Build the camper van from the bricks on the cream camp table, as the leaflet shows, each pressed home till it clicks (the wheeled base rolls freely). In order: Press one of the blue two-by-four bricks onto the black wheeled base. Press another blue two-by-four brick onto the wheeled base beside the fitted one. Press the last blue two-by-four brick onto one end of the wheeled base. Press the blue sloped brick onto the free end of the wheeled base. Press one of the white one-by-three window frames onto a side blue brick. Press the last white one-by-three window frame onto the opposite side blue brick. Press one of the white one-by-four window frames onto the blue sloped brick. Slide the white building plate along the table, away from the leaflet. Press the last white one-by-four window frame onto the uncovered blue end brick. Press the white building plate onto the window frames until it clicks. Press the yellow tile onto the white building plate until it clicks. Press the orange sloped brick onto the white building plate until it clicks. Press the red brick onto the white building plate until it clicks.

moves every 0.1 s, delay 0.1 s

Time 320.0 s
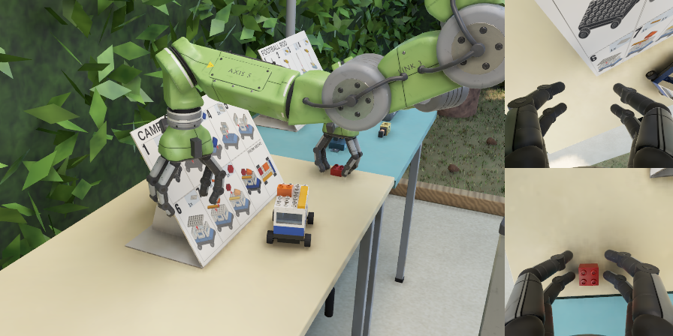C524 R558650594492598484412501548046t519469647i518531647m482531647r482469647e600577536 L472615479499600502584500554071t518543646i518457645m482457645r482543645e541553443

hold
Rt500504500i500497500m500497500r500503500
Rt500506500i500491500m500495500r500505500
Rt500506500i500493500m500495500r500505500
Rt500506500i500495500m500495500r500505500
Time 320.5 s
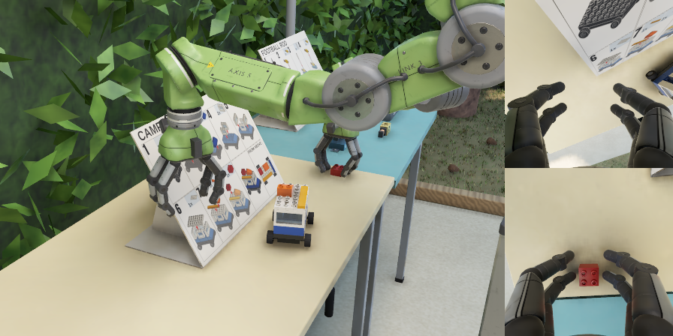C524 R559650594492599485412500548039t519473647i518528647m482528647r482472647e600577536 L472615479499600502584500554071t518543646i518457645m482457645r482543645e541553443

Ri500496500m500495500r500505500
Rt500503499i500497499m500497499r500503499
Rt500506498i500491498m500492498r500508498
Rt500509497i500487496m500488496r500512496
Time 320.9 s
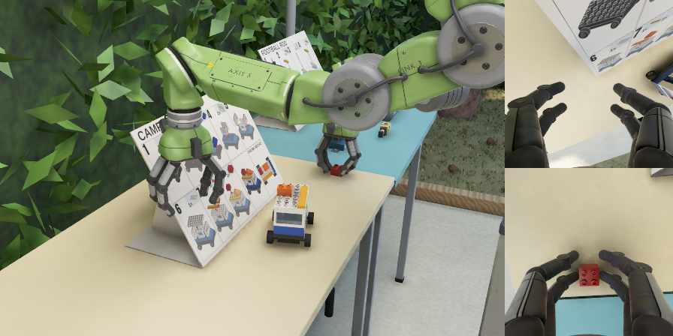C524 R559650594492599485412500548027t519479647i518522647m482523647r482477647e600577536 L472615479499600502584500554071t518543646i518457645m482457645r482543645e541553443

Rt500507498
Rt500496502i500505502m500499501r500501501
Rm500499501r500501501
R500498499t500494502
